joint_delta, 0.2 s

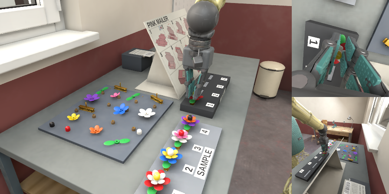R joints 140 37 39 132 -67 -55 1, 539 -144 71, 0 0 -100, 94 -35 0, 12. Torso joints 525. Base. Camera 594 529 404, 13 -87 -48, -99 -16 1

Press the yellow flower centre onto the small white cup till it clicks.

R491497495501490510505488 T499
